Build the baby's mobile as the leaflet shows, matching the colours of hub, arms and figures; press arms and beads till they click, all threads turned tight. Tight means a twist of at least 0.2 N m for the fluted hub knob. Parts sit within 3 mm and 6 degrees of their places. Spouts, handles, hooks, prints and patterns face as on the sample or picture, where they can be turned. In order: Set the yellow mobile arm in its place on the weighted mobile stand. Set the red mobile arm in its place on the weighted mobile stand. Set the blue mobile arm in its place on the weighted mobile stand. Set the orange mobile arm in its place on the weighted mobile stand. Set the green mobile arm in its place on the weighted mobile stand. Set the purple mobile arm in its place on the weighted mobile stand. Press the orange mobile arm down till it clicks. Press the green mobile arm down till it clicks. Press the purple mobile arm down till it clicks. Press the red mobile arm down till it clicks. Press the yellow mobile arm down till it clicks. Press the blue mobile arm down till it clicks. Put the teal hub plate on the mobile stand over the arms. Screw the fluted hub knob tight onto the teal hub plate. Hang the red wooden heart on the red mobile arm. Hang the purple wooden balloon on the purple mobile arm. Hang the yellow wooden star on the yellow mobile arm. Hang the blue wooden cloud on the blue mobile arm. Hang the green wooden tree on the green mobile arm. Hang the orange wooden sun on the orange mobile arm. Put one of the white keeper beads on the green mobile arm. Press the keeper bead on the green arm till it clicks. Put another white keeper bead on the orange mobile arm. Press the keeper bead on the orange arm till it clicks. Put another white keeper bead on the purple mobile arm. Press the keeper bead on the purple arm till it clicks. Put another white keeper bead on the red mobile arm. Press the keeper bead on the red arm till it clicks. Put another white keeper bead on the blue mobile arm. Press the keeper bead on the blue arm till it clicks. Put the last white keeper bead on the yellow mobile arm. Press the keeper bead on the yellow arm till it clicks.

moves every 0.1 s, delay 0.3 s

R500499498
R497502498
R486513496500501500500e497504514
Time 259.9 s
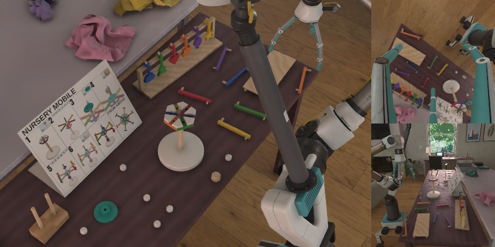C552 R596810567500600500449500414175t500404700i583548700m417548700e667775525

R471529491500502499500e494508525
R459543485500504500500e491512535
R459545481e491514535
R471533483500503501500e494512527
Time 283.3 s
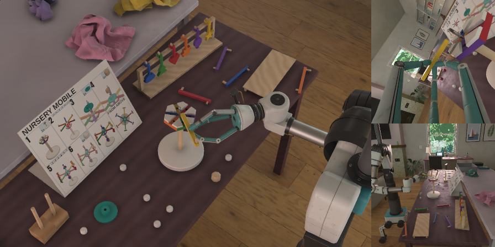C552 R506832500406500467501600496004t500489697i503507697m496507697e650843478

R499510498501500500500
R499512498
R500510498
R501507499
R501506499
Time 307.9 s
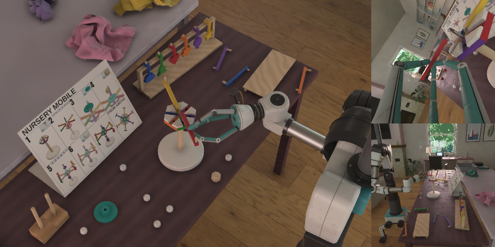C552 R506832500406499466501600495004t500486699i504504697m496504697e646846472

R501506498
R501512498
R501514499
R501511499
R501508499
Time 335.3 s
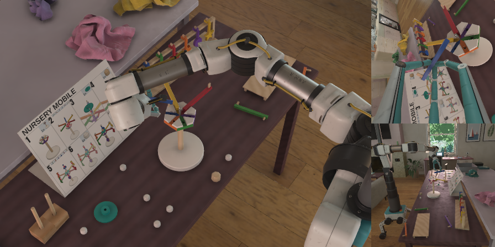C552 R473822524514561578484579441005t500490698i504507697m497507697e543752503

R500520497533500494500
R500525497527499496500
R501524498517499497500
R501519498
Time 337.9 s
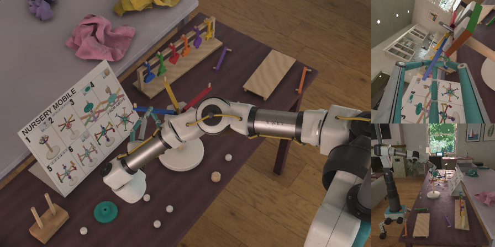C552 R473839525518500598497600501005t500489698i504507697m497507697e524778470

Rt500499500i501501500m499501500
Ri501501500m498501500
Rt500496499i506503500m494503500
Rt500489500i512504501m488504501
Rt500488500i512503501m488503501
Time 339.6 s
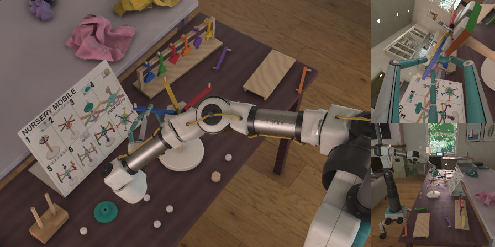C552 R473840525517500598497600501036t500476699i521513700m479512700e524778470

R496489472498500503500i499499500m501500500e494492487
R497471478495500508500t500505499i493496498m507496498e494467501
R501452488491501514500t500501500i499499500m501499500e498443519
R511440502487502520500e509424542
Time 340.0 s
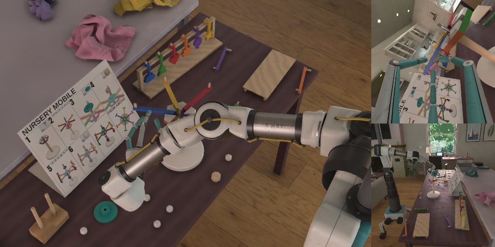C552 R472840518517500598497600500036t500476699i521513700m479512700e522778466

R524440511484504523500
R540455518483505524500
R553472524484506523500
R560486527485507521500
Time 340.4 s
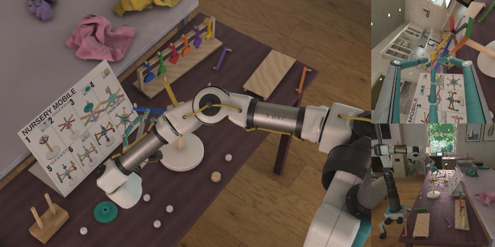C552 R471828513517511598483598492031t500477699i519511699m481511699e522762471

R563492529486508520500
R563494529486509519500
R563495529486509519500
R564495529486510518500
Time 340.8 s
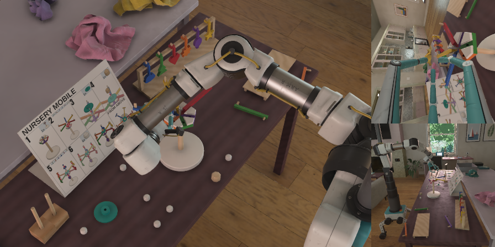C552 R484818519516532594459588477032t500477699i520511700m481511699e537743495

R564496529485511518500
R564495530485512517500e595504544
R563496530485512517500e601512537
R563496530486513516500
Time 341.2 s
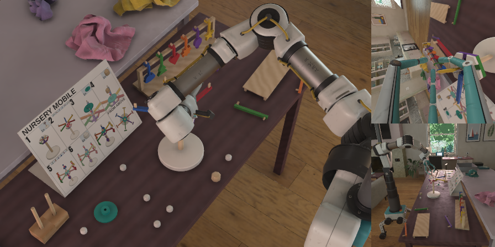C552 R508818530514552584436569468032t500477699i520511700m481511699e562738516

R563496530486513515500
R563496530486514515500
R563496530485514514500
R564496530485515513500
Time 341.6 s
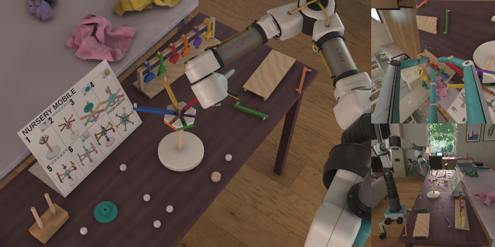C552 R530818539512569571419548467032t500477699i520511700m481511699e595740529

R564497531485515512500
R563497531485516512500
R563497531485517511500
R563497531485517510500
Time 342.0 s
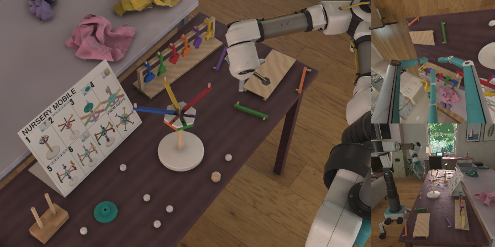C552 R551818549510582556407528475032t500477699i520511700m481511699e630747529

R563497531484517509500e553526471
R563497532484517509500e544525473
R564498531484518508500e533524477
R563498531484518507500e526516481
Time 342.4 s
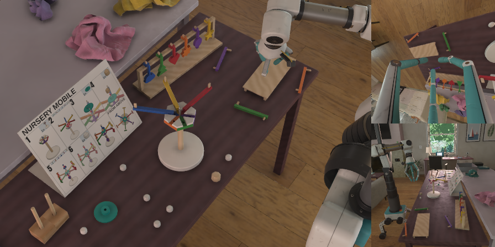C552 R573818559507592539401512490032t500477699i520511700m481511699e656756521

R562499530484518505500e516513487
R557499528486516504500e510506492
R550498524488514503500e505502496
R538498518491511502500e501501499
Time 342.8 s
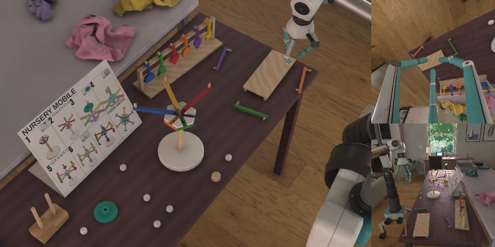C552 R594818568503598519400501509032t500477699i520511700m481511699e669764512

R527498512494508501500e499499501
R514498506497505500500
hold
hold
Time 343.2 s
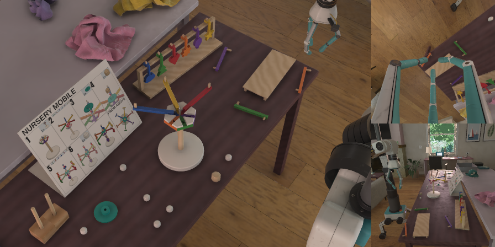C552 R610818576500600504403499525032t500477699i520511700m481511699e671766510

hold
hold
hold
hold
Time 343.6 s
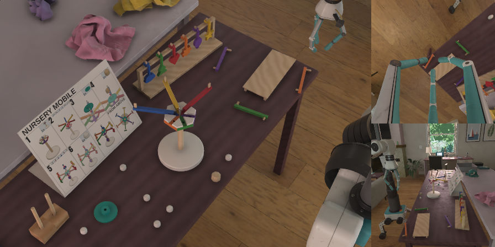C552 R615818578500600500405500531032t500477699i520511700m481511699e671766510

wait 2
B502497500
B507486500
B514472500
B521461500
B524455500
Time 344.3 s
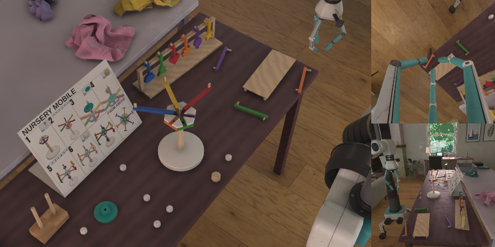C552 R615818578500600500405500530032t500477699i520511700m481511699e671766511

R501503504 B523456501
B519464501
B513477500
B506491500
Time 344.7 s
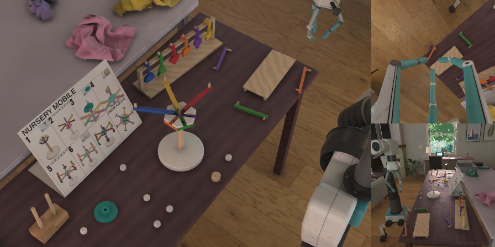C552 R616818595500600500405500530032t500477699i520511700m481511699e672765528

hold
hold
hold
hold
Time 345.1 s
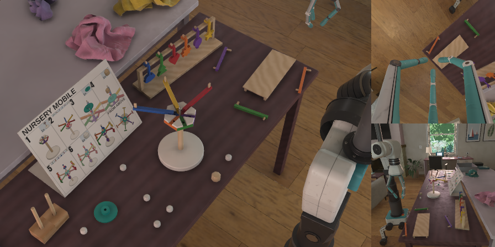C552 R617820610500600499405500530032t500477699i520511700m481511699e673766541

hold
hold
hold
hold
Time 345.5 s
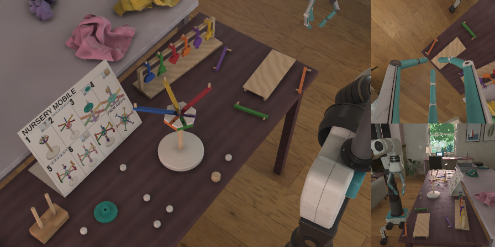C552 R615817606500600501405500530032t500477699i520511700m481511699e672766539

hold
R500497497
hold
hold
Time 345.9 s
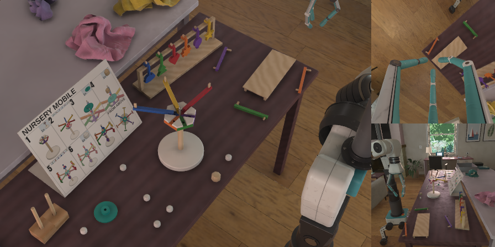C552 R616819608500600500405500530032t500477699i520511700m481511699e672765540

R500507498
R500516498
R500531498
R500543499
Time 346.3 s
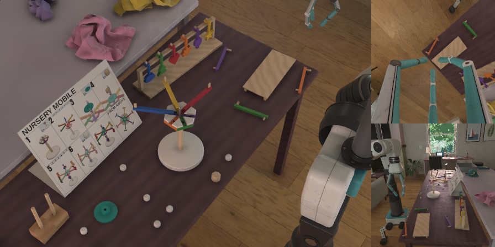C552 R616818608500600500405500530032t500477699i520511700m481511699e672765540

R500555498e502505498
R500563498501500500500e500507499
R500567498e498506501
R500568498501500500500e495501504
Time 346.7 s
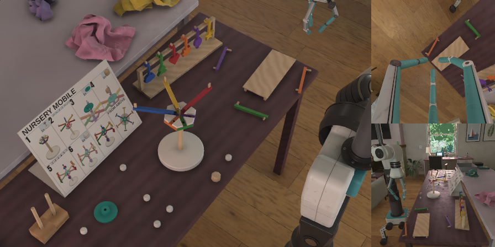C552 R616827608500600500405500530032t500477699i520511700m481511699e673766539

R501569498e491497508
R501567499501500500500e486490512
R501561499501500500500e481486516
R501553498e477486518
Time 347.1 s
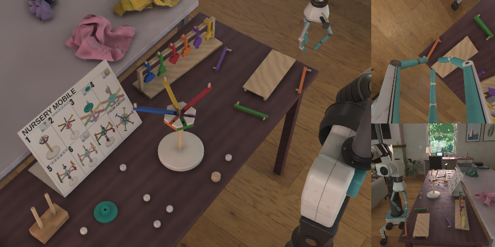C552 R616850608501600500405501530033t500477699i520511700m481511699e673767539

R501541498e479490515
R500528498e483494512
R500515498
hold
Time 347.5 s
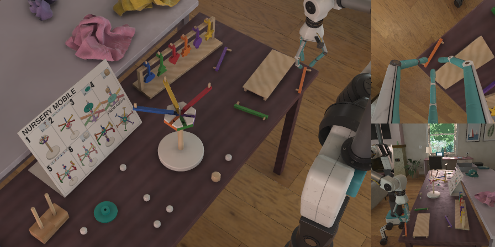C552 R616872608502600500405502530033t500477699i520511700m480511699e668764543

hold
hold
hold
hold
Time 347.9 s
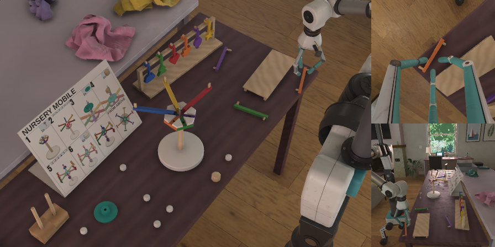C552 R616880608502600501405501530033t500477699i520511700m480511699e664762546

hold
R501497498
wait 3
R502505498
R503512499500500501500
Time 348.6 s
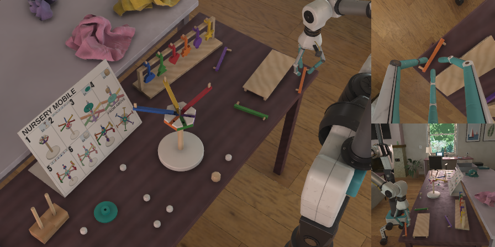C552 R616880608501600501405501530033t500477699i520511700m480511699e665762546

R504520499499500502500
R503523500
R502521499
R502517499
R501510498
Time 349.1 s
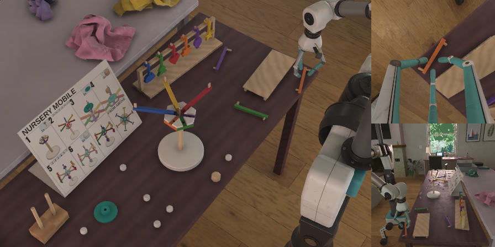C552 R617883608500600500405500530033t500477699i520511700m480511699e663762547

hold
hold
Rt500502500i498499500m502499500
Rt500508500i493496500m507496500
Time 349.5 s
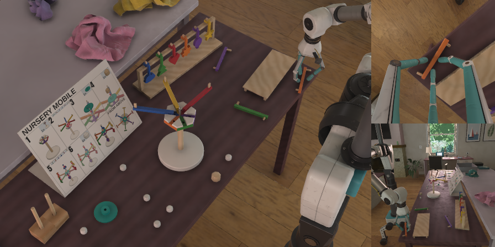C552 R617890608500600500405500530033t500477699i520511700m480511699e659762549

Rt500512500i490494500m510494500
Rt500507500i495497500m505497500
Rt500509497i488493496m512493496
Rt500522490i473484486m527484486
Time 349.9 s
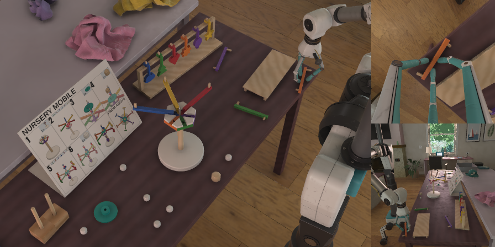C552 R617891608500600500405500530022t500482699i515509700m485509700e658762549

Rt500534483i460475475m540475475
Rt500536482i466475477m534475477
Ri464475477m536475477
Rt500534484i464474476m537474476
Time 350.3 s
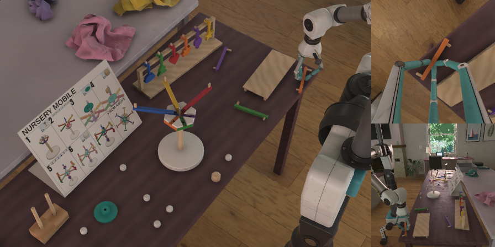C552 R617891608499600500405499530005t500488698i504506697m496506697e658762549

Ri464474476
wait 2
R500490497
R499481497
R498469495500499500500
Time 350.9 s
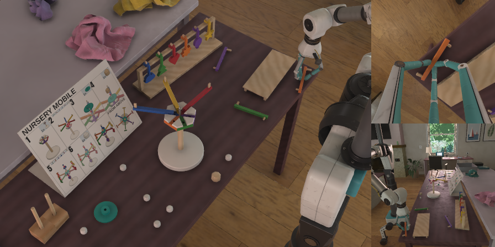C552 R617891608499600500405499530004t500489697i503507696m496507697e658762549

R496462492500496500500e517495491
R487458482500486500500e519495489
R477457470500475500500e518495489
R468458460500466500500e515496491
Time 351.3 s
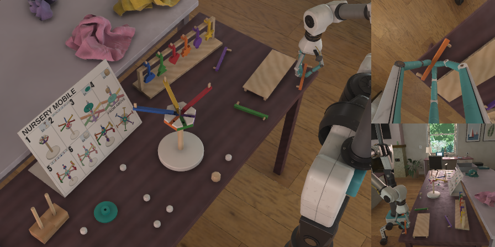C552 R617886608499600500405499530004t500489697i503507696m496507697e662762548

R464457456500462499500
R463458455500461499500
R463459454500461499500
R462461453500461500500
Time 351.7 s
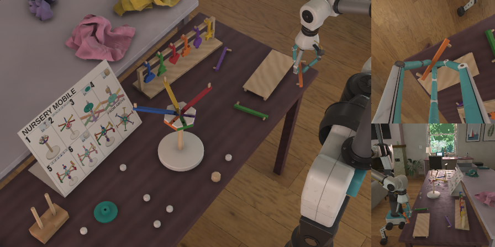C552 R610873600499600500400499507004t500489697i503507696m496507697e669760543

R461463452500460500500
R460466451500460500500
R459469450499460500500e486501508
R458472449499460499500e482502512
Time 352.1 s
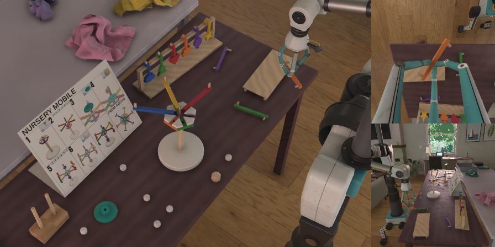C552 R596858583500600501410500456004t500489697i503507696m496507697e671759541

R458475449499460500500
R457478448500460500500
R457480447500461500500
R456482446500461500500
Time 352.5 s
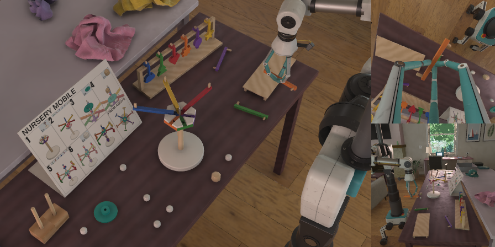C552 R583849569500600500435500424004t500489697i503507696m496507697e668759544

R456483446500461500500
R456483446499460500500
R456483446499461500500
R456483446499461500500e442492517
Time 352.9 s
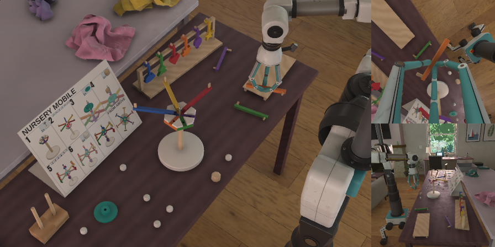C552 R568842552500600501477501403004t500489697i503507696m496507697e656758551

R456483446500461500500e439489515
R456482446500460500500
R457483446500461500500
R456483446500461500500
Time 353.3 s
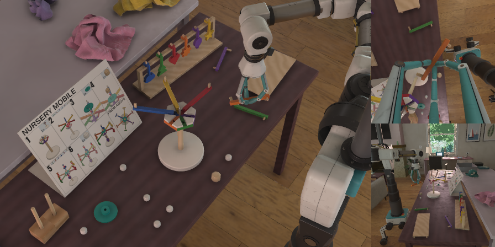C552 R551836532500600500529500404004t500489697i503507696m496507697e638756558

R456483446500461500500
R456483446500461500500e431488493
R457483446499461500500
R457483446499461501500
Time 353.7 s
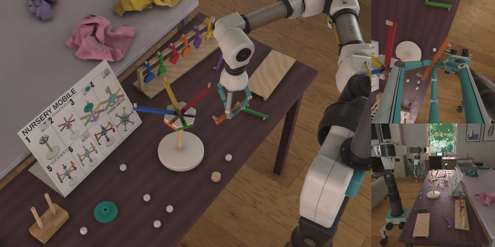C552 R538831517500600500564500424004t500489697i503507696m496507697e613752561

R457484446499461501500
R457484446500461501500
R457484447500461500500
R461484451500464500500e446491470
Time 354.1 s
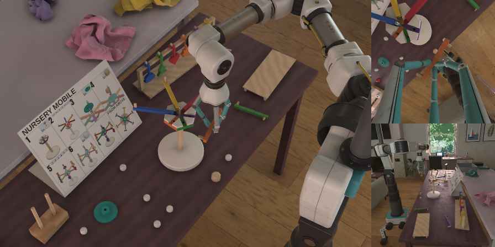C552 R520825497501600500594500466004t500489697i503507696m496507697e587748557

R465486457500469500500
R474489467500476501500
R482492476499483501500
R491495487
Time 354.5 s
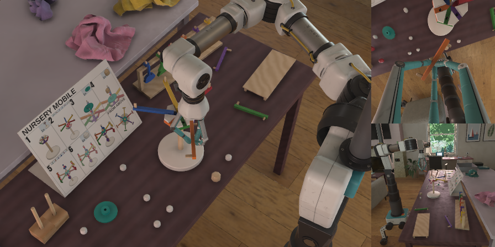C552 R507821482501600500600499505004t500489697i503507696m496507697e565745548

R496497494499496501500
hold
hold
hold
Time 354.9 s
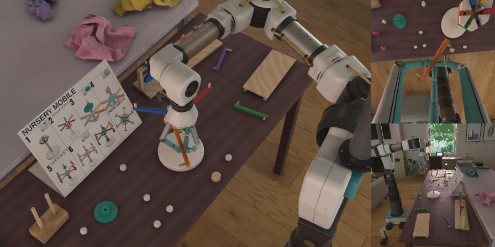C552 R500818473501600500596500528004t500489697i503507696m496507697e555744541

hold
hold
R501500499
R501501499
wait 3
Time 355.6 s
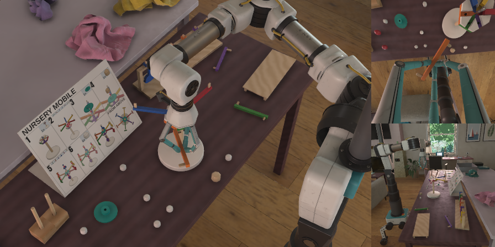C552 R499818473500600499596500529004t500489697i503507696m496507697e555744541

B500499500
B503491500
B507476500
R502499502500500500500 B511461500
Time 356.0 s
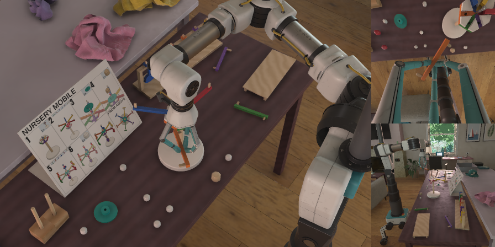C552 R499818473500600499596500529004t500489697i503507696m496507697e555744542

B513451500
B514450500
B513457500
B509471500
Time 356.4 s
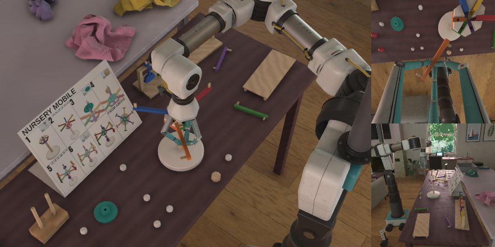C552 R501818482500600500596499529004t500489697i503507696m496507697e558744551

B504488500
hold
hold
hold
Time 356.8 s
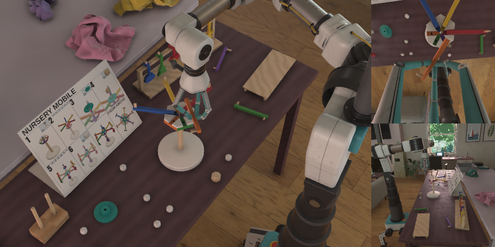C552 R508818504500600498596501529004t500489697i503507696m496507697e563744570

hold
hold
R504499506
hold
